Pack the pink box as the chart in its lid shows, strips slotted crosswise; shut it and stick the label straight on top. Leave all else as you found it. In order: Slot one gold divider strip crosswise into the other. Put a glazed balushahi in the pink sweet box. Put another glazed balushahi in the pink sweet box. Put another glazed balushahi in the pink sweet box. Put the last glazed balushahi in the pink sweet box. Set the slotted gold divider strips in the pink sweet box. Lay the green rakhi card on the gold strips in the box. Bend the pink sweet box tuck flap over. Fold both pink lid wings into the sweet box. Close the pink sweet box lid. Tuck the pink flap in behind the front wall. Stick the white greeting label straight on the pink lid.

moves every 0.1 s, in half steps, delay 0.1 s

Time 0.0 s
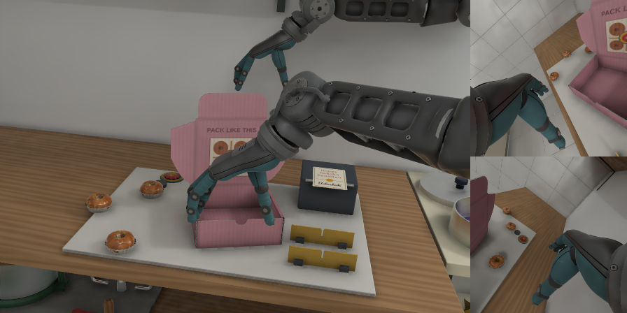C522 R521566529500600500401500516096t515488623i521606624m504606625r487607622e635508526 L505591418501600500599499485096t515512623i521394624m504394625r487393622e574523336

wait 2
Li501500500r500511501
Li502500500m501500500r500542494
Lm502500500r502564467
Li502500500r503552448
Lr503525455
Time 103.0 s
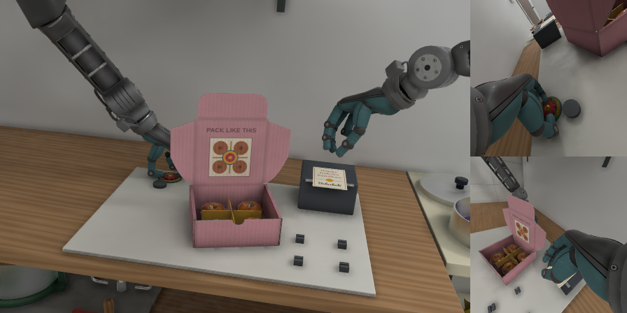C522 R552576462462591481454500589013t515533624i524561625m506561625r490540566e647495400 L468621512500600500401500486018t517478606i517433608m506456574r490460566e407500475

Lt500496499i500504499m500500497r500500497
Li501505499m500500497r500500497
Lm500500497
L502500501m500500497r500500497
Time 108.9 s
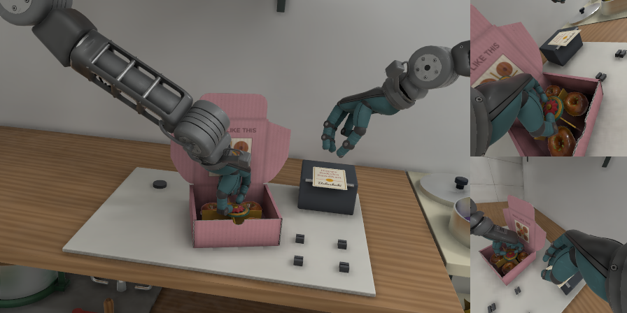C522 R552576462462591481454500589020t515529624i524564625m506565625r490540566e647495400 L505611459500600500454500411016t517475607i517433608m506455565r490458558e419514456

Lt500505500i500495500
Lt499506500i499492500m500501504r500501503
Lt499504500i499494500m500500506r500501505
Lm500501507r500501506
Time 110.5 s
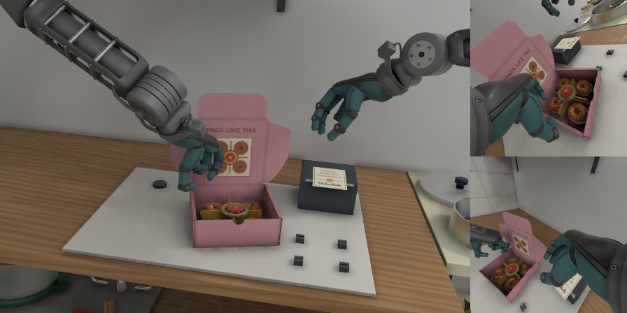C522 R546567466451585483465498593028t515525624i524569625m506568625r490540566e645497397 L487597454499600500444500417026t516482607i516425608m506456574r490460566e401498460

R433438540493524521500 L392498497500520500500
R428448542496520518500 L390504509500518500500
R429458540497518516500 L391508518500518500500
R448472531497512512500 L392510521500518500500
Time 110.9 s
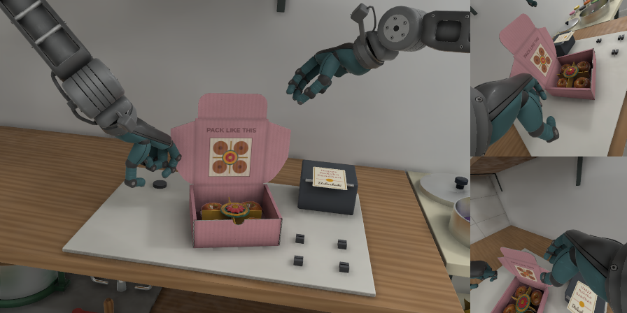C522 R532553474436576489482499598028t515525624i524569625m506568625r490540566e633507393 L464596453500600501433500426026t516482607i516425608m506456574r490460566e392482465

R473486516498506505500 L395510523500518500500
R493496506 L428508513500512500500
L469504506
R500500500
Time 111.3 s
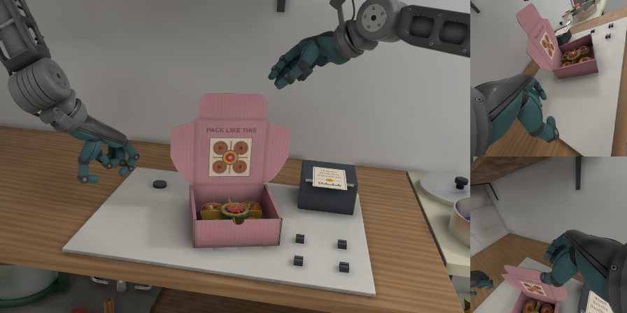C522 R524549479431572492488500599028t515525624i524569625m506568625r490540566e625513393 L444597457500600501425500434026t516482607i516425608m506456574r490460566e389472468

L503500499500500500500
hold
R488510497
R475524493502502501500
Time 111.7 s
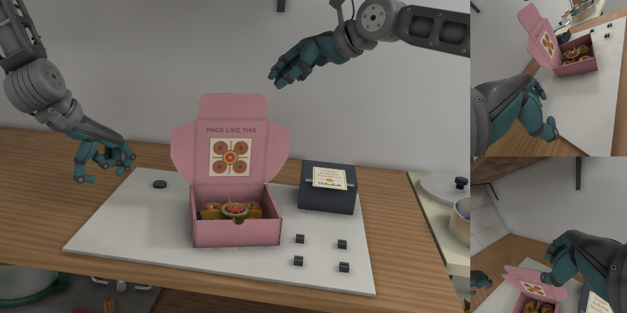C522 R524549479431572492488500599028t515525624i524569625m506568625r490540566e624513393 L444597457500600501424500435026t516482607i516425608m506456574r490460566e389472468

R464534492
R466536493
R466536498
R467536496
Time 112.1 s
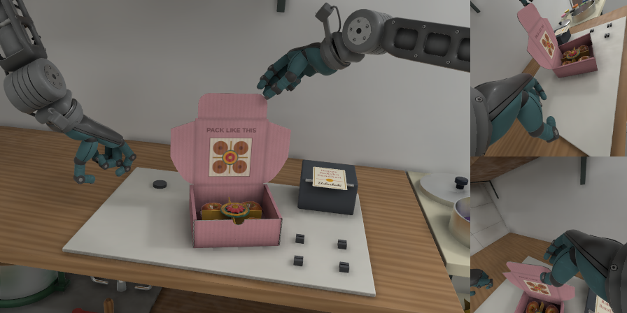C522 R518555478431572493488499599028t515525624i524569625m506568625r490540566e618516392 L444597457500600501424500435026t516482607i516425608m506456574r490460566e389472468

R476524495
R490510498
hold
hold
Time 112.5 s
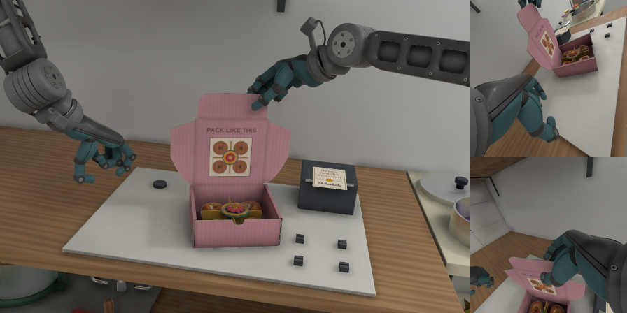C522 R513560477431572493488499599028t515525624i524569625m506568625r490540566e613518391 L444597457500600501424500435026t516482607i516425608m506456574r490460566e389472468

Rt500503500i500497500m500497500
Rt500504500i500495500m500495500
hold
Rt500503500i500495500m500495500
Rt500503500i500495500m500495500
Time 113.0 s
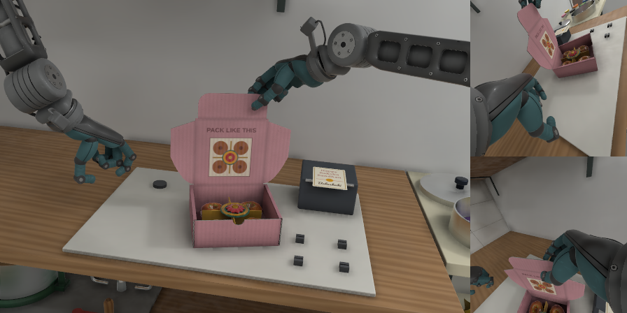C522 R514560477431572493488499599021t515528624i524565625m506564625r490540566e613518391 L444597457500600501424500435026t516482607i516425608m506456574r490460566e389472468

Ri500495500m500495500
Rt500503500i500495500m500495500
Rt500503500i500495500m500495500
Rt500503500i500495500m500495500
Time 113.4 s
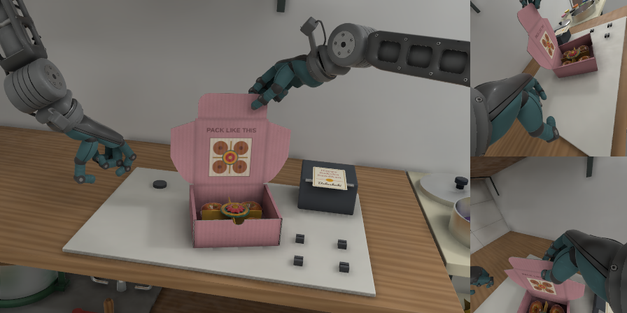C522 R514560477431572493488499599012t515531624i524559625m506558625r490540566e613518391 L444597457500600501424500435026t516482607i516425608m506456574r490460566e389472468

Rt500498501i500494500m500495500
Rt500499500m500497500
Rt500505499i499497499m500498499
Rt500503500i499498500m500498500
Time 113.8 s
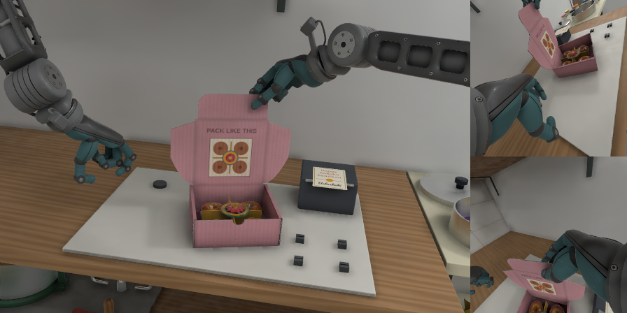C522 R514560477431572493488499599006t515532624i524553626m506553626r490540566e613518391 L444597457500600501424500435026t516482607i516425608m506456574r490460566e389472468

Rt500505500m500498500
Rt500503500i500499500
Rt500505500
Rt500505498i499496498m500497498
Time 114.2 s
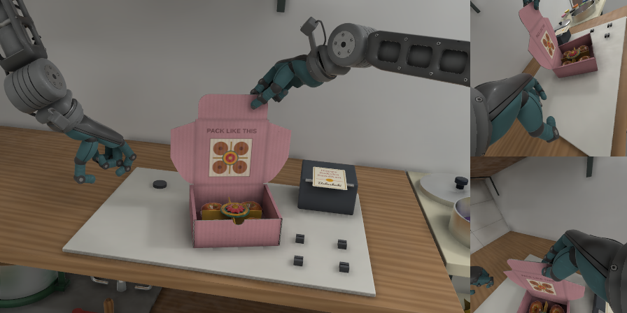C522 R514560477431572493488499599000t515536624i524551626m506551626r490540566e613518391 L444597457500600501424500435026t516482607i516425608m506456574r490460566e389472468

Rt501511496i498493497m499494496r500501498
Rt502516493i498490496m499491495r500500497
R500500500502500501500t502516494
R502502495521500503500i498492497r500500497
R503504488541498506500r500500497
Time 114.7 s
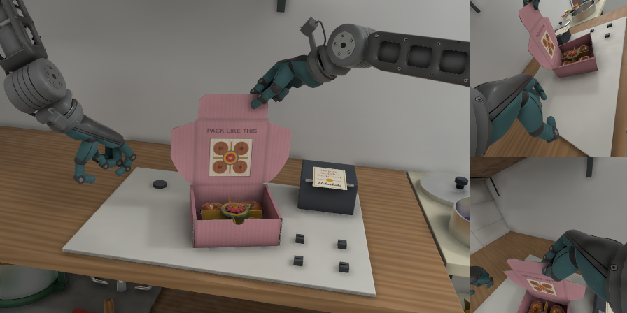C522 R514560477431572494489497599000t515537624i525549625m506550625r490540563e613518391 L444597457500600501424500435026t516482607i516425608m506456574r490460566e389472468

R503506479556498508500m500493497
R503508479560498508500m500494497r500501497
R503512479561500506500
R502516481561500506500i497490496r500501497
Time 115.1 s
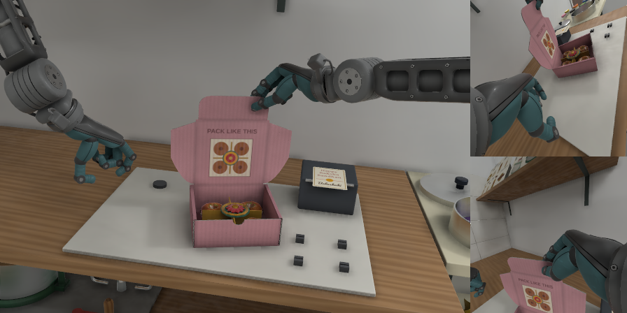C522 R514560475427565520489459591000t516538624i524551626m507549625r490541559e613514383 L444597457500600500424500435026t516482607i516425608m506456574r490460566e389472468

R502520481561498506500
R501522483561498506500
R500524487560498503500t499513495i495488495r500501499
R498526490560498503500
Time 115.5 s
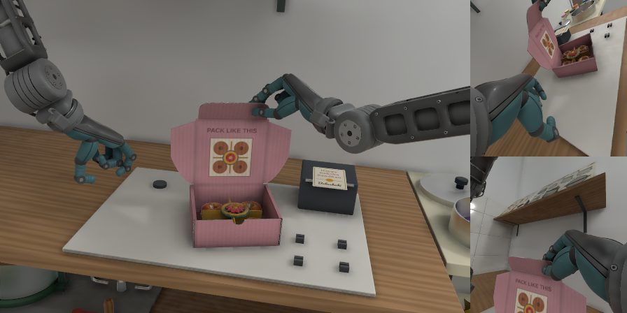C522 R515562472424548545491425565000t517539623i525551626m507550625r490541557e606514378 L444598457500600501424500435026t516482607i516425608m506456574r490460566e389472468

R499526493561496501500 L499500502
R500526496561496501500
R499526497561498501500
R499526502561498501500
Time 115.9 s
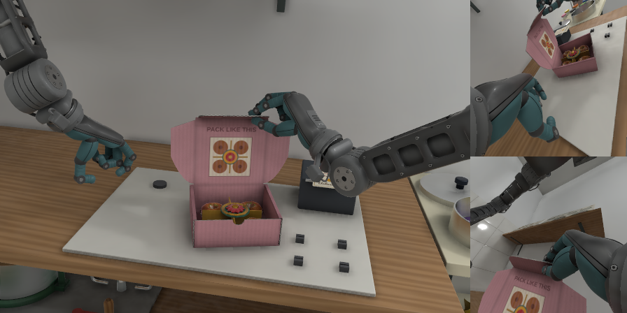C522 R515565471423524559492404527000t516539623i523551626m507550625r490542556e599520386 L444598457500600501424500435026t516482607i516425608m506456574r490460566e389472468

R498526504561500501500
R499524506559500501500
R498516505539500500500
R500508504518500499500
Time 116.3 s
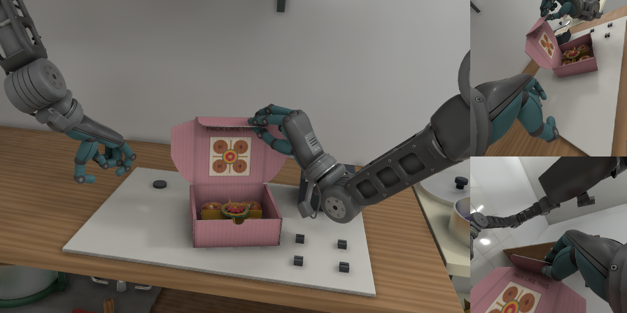C522 R515569472423497564493401486000t516538623i523551626m507550625r490542556e591526401 L444598457500600501424500435026t516482607i516425608m506456574r490460566e389472468

hold
hold
R499492502477500498500t500512496i499491496m499495497r500501499
R500484500452498498500t500505499i500496499m499498499
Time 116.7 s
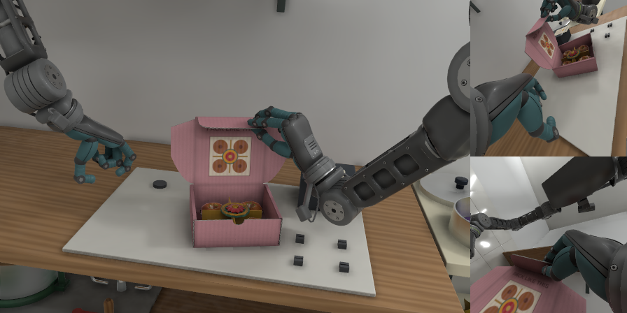C522 R514569472423495564492402484000t516538623i523551626m507549625r490542556e589527405 L444598457500600501424500435026t516482607i516425608m506456574r490460566e389472468

R502478492440498497500t500499500i500501500m500501500r500499500
R504476495439500499500t500498500i499503500m500503500r500499501
R509476491439502499500t500496500i500505500m501504500
R522474481444504498500t500486500i500521500m501518500r500499504
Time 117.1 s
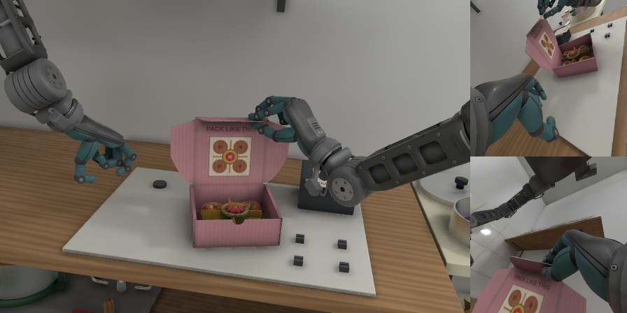C522 R515566471422522559491404525001t515535624i522551626m507552625r490542556e597522390 L444598457500600501424500435026t516482607i516425608m506456574r490460566e389472468

R549468465461502498500t500484500i500524498m500517501r500499505
R574468459477502496500t500491500i500517498m499513500r500498506e563442439
R584492484485508484500t500499500i501505499r500499506e552448453
R582520518487516470500i501498501
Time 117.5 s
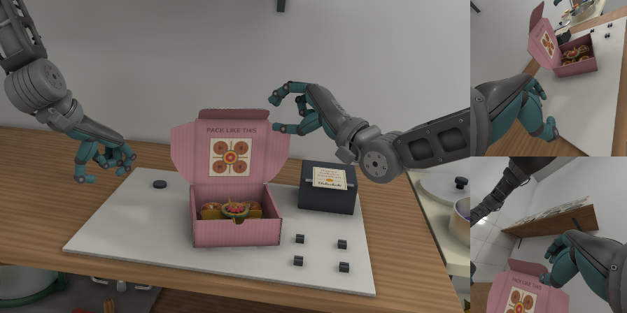C522 R526561464424539552489414549034t515522624i523572625m507569625r490540562e609511376 L444598457500600500424500435026t516482607i516425608m506456574r490460566e389472468

R576542546488518459500
R571554557486518454500r500500501
R560560552480508451500
R549558542477496450500
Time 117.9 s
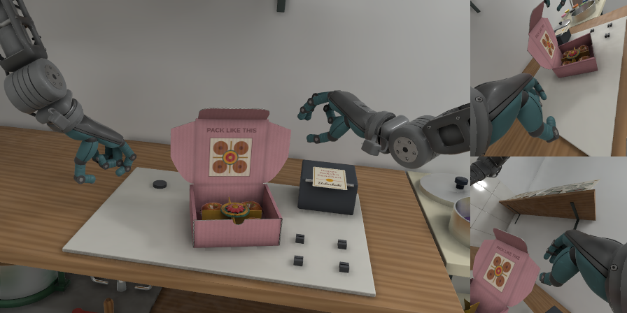C522 R542571473446564554472425560030t516524624i524569626m506569625r490540566e614506373 L444598457500600501424500435026t516482607i516425608m506456574r490460566e389472468

R543554531474484451500
R539548520473480453500
R533538510477478459500
R524528500480478467500
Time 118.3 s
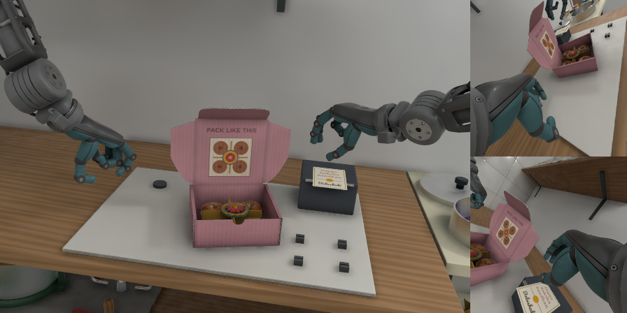C522 R551583478467587536443451566030t516524624i524569626m506569625r490540566e629506385 L444598457500600501424500435026t516482607i516425608m506456574r490460566e389472468

R521522497480476471500
R525518494479474473500e570462617
R527514495479474473500e552462607
R525514489478474472500e538464599
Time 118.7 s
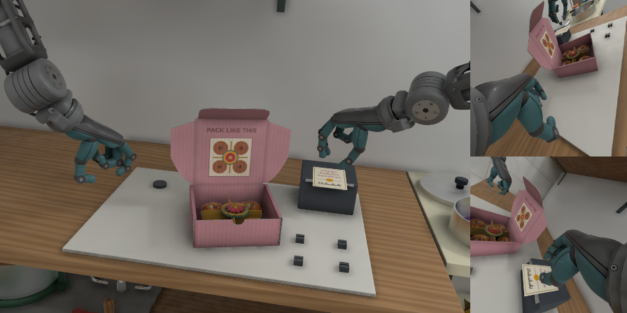C522 R557587476481597518424474560030t516524624i524569626m506569625r490540566e645500407 L444597457500600501424501435026t516482607i516425608m506456574r490460566e389472468

R526510487476470471500e529464599
R527508488479470475500
R519504491486480483500
R506502496493490492500
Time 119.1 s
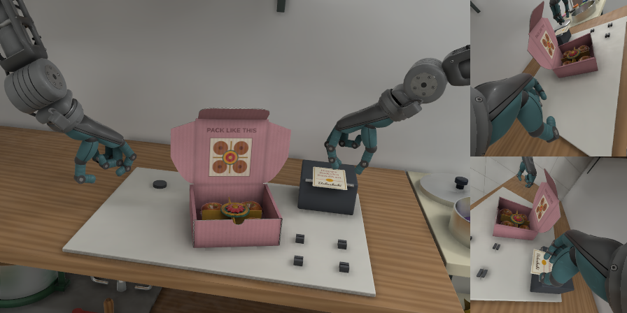C522 R563590473498600502411497546030t516524624i524569626m506569625r490540566e652493426 L444598457500600501424500435026t516482607i516425608m506456574r490460566e389472468

R499500497
hold
hold
hold
hold
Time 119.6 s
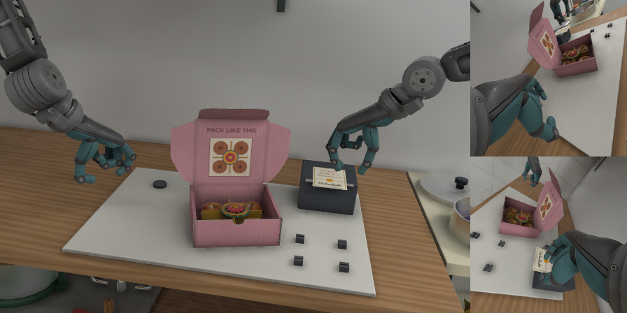C522 R564590472500600499410500544030t516524624i524569626m506569625r490540566e652491429 L444598457500600501424500435026t516482607i516425608m506456574r490460566e389472468

hold
Lt508495502i500494502m500500504r500500501
Lt533479502i500474507m499495525r500501513
Lt549458493i503454504m497457550r497483543
Lt544442478i509443489m498404533r494435551
Lt516438467i508461485m499398502r493403523
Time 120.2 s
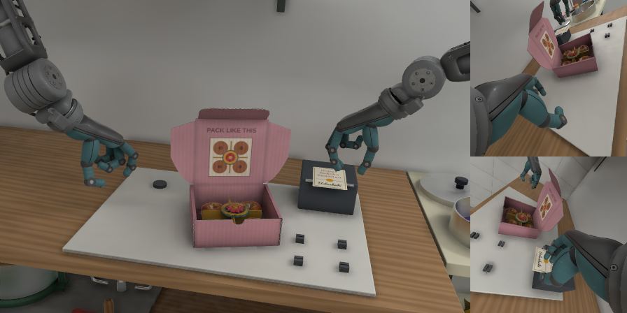C522 R564590472500600499410500544030t516524624i524569626m506569625r490540566e652491429 L444598457500600501424500435024t547464610i516400616m505450602r490461582e389472468

Lt493451470i508479486m502431478r495411489
Lt485471482i504492492
Lt489489494m501493493
Lt493497500r500497496
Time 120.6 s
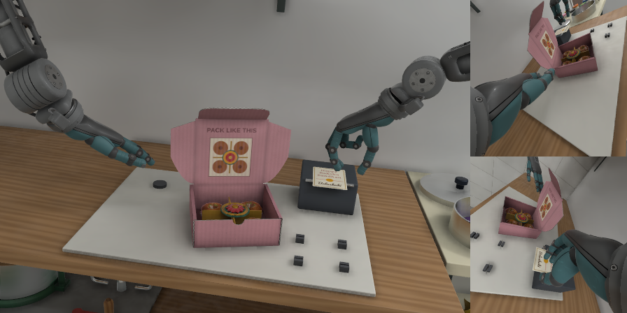C522 R564590472500600499410500544030t516524624i524569626m506569625r490540566e652491429 L444598457500600501424500435031t562399574i526358599m504349604r482358601e389472468

Rt509505500i501509500m500503501r500500501 Lr500500499
Rt535521494i502529498m500522504r500500513
Rt550541480i503557485m500543502r498517542 Lr500501500
Rt542556464i502561474m499571483r494565551 Lr500497496
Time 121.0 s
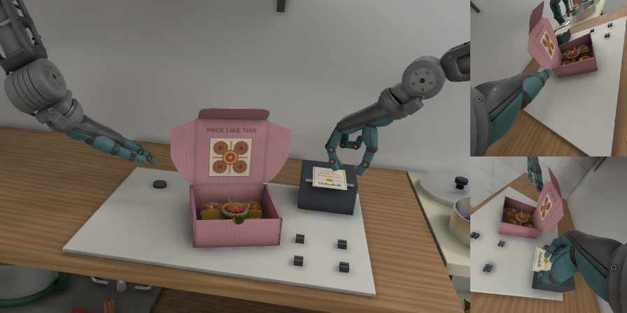C522 R564590472500600499410500544033t527529624i525580626m506575627r490539569e652491429 L444598457500600501424500435030t555396574i527357597m505347602r483358602e389472468

Rt508561455i501540478m498558477r493596524
Rt490543467m498533481r495589489
Rt487523482i500508492m499511491
Rt495508493m500507493
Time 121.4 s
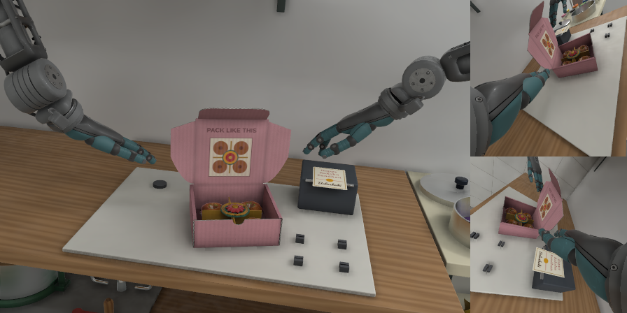C522 R564590472500600499410500544031t563596580i527638602m505646609r483629611e652491429 L444598457500600501424500435030t555396574i527357597m505347602r483359602e389472468

R497500501t497503498m500506494 L502500501
R481516507503502499500t497501500 L516498507502498501500
R461534513504502500500 L537496521503496499500
R446536517504502500500 L548496531503496499500
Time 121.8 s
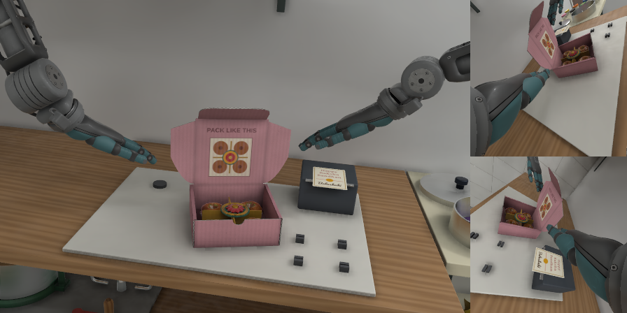C522 R562591473500600500410500544029t557604574i527643597m505653602r483645598e651493429 L445597457500600501425500434030t555396574i527357597m505347602r483358602e389472468

R445520523 L550496536502498501500
R446508522 L548498535502498501500
R445502519502504501500 L548498535500496500500
R453500507500514500500 L541500521500488500500
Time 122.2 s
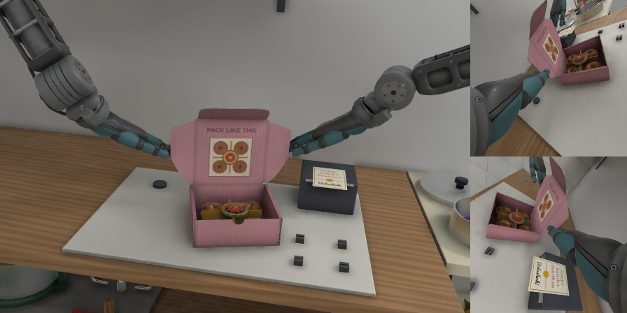C522 R551596477500600502411499545029t555604574i527643597m505653602r483645598e643502432 L455597464500600502426501433030t555396574i527357597m505347602r483358602e390475469

R466500493500524500500 L532500506500478500500
R483500479500532500500 L522502486501468498500e510530492
R491500472502536501500t499500500 L515500476501464498500
R494500469502538501500 L515500472500462500500
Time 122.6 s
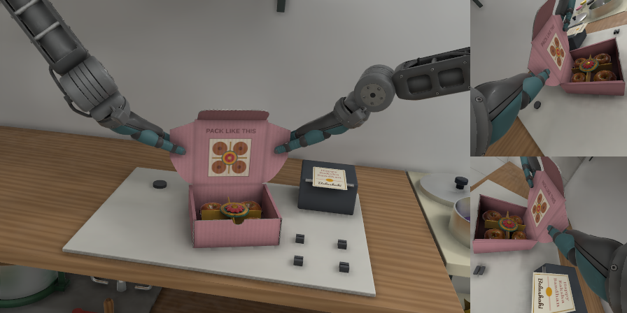C522 R544596477500600502418499558029t556604574i526643597m505653602r483645598e637509425 L462597466500600502437502423030t555396574i527357597m505347602r483358602e392480468

R494500469502538501500 L515500472500462500500
R492500470502538501500 L517500473500462500500
R488500468502538501500t500501500 L520500476500460500500
R485500469500538500500t497502500 L522500477500460500500t500499500
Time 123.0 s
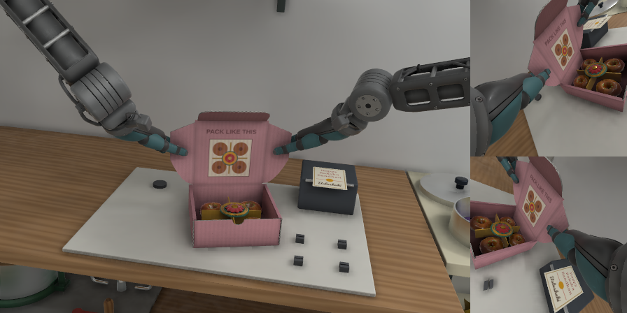C522 R543596471500600502437498578030t556603574i526643597m505653602r483645598e631513408 L464597460500600502460502409030t556397575i526357597m505347602r483358602e394487463

R485500471500538500500t499501500i502500499 L523500478501462498500
R481500474502538501500t498501500e448508441 L525500479502462501500i501500500
R479500473503536499500 L527500479502464501500
R471500471501524498500i501499501 L537500482500474500500
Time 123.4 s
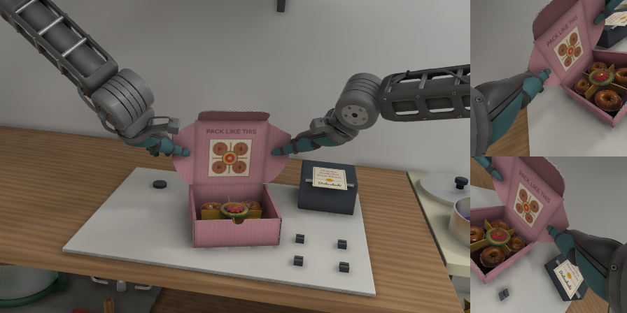C522 R540596465499600502461498592030t557604574i527643597m505653602r483645598e621515394 L469597456500600502487502401030t557397575i526357597m505347602r483358602e398494456

R459500468501512498500i501500500 L546500481500488500500t498499500i502500500
R461500474501504498500 L543500487500494500500t499500500
R471500482500504500500t501499500 L530500492500496500500
R498500504500500500500 L497500503501500503500
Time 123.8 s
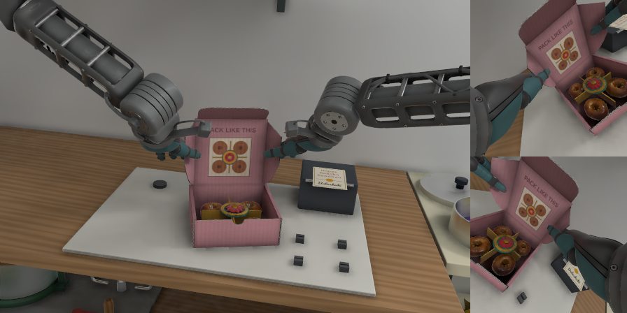C522 R534596459500600502473498596029t555604574i527643597m505653602r483645598e612516387 L477597452500600502500502400029t556396574i527356597m505347602r483358602e404501451

R529498518501494498500 L467500509501506503500
R547496508501490498500 L454498494500510500500
R546492486500488500500i499500501 L460494473500512500500i499500500
R545492463500490500500t499501500 L467490452500510500500
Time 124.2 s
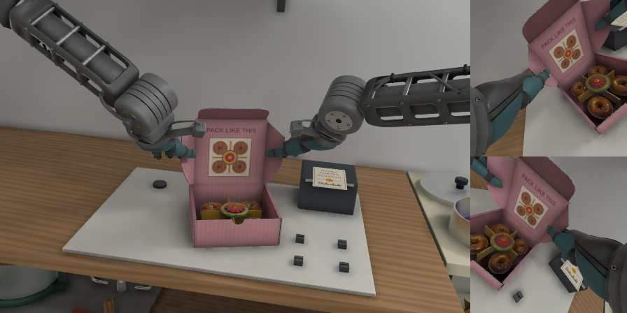C522 R538596461500600502471498596030t556603574i528643597m505653602r483645598e616515388 L473597452500600503497503400030t555396574i528357597m505347602r483358602e402499452

R547488460500494500500i499500500 L469488448e488484497
R548484476500504500500 L460484462500496500500
R552480497500512500500e535472492 L450482484500488500500
R540486509500512500500t501500500 L459484499500486500500
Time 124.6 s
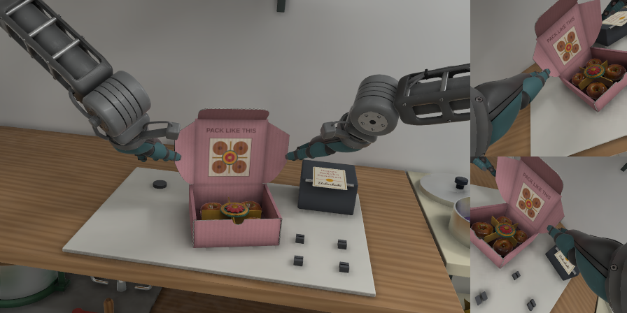C522 R547593454500600502467498594029t556604574i527643597m505653602r483645598e625508385 L465594443500600503494503400030t555396574i527357597m505347602r483358601e398494451

R523492508500508500500 L478492501
L494498499
hold
Rt498500500
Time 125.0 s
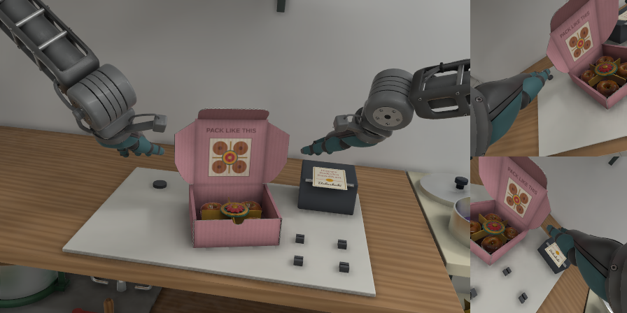C522 R553591455500600502473498596030t557604574i527643597m505653602r483645598e629505384 L460592442500600503500503400030t555396574i527357597m505347602r483358601e396491452

hold
R499500502t500500501
R495498522t499501500 L499498522
R488496545t498501500 L498496548
